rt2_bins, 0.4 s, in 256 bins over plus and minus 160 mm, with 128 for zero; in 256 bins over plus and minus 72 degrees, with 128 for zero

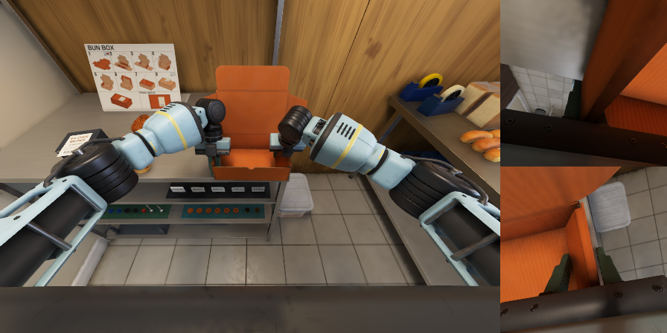R 635 -122 853, 36 -1 -93, -2 -100 0, 39. L 553 123 847, -41 2 -91, -1 -100 -1, 9. Base. Head 0 50. Camera 186 0 1314, 64 0 -77, 0 -100 0

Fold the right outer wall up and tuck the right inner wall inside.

0 128 120 128 128 127 128 239 128 128 128 128 128 128 240 128 128 128 128 128
